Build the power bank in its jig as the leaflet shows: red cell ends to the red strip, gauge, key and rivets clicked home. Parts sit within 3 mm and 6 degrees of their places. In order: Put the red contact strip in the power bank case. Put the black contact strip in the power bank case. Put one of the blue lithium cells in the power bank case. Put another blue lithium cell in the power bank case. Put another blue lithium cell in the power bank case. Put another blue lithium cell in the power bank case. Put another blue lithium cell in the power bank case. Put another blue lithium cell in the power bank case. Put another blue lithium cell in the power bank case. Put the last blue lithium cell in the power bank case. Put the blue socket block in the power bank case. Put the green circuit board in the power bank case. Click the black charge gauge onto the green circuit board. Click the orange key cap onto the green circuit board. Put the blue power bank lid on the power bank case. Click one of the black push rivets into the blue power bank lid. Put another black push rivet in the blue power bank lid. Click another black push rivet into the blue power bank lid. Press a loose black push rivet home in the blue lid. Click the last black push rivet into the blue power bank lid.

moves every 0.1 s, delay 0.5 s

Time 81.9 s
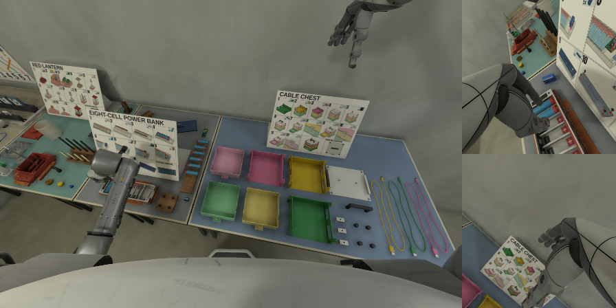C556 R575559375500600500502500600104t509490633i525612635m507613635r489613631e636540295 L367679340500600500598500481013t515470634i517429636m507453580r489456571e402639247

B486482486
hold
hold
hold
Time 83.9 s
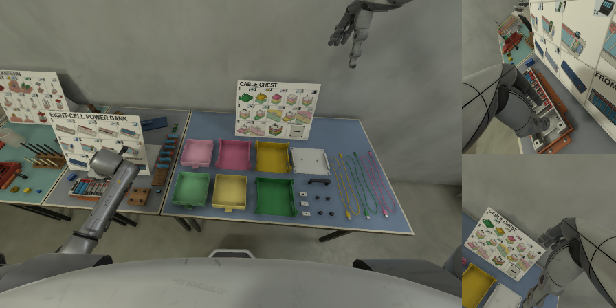C555 R575559375500600500502500600104t509490633i525612635m507613635r489613631e635540296 L366679341499600500598501481013t515470634i517429636m507453580r489456571e391634247

Le471458520
Le475458523
L501498500e479458525
Le483460526
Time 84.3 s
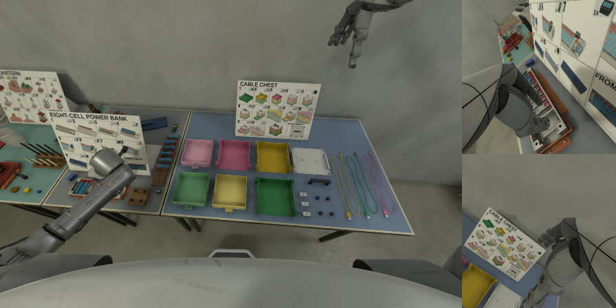C555 R575559375500600500502500600104t509490633i525612635m507613635r489613631e636539296 L366679341498600500598501481013t515470634i517429636m507453580r489456571e372619249

Le487462526
L499498499e493474519
Le498488509
hold
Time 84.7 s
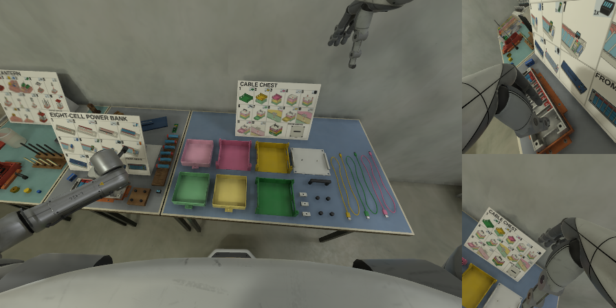C555 R575559375500600500502500600104t509490633i525612635m507613635r489613631e636539296 L367679341499600500598501481013t515470634i517429636m507453580r489456571e360602257

hold
hold
L501491499
L501482499
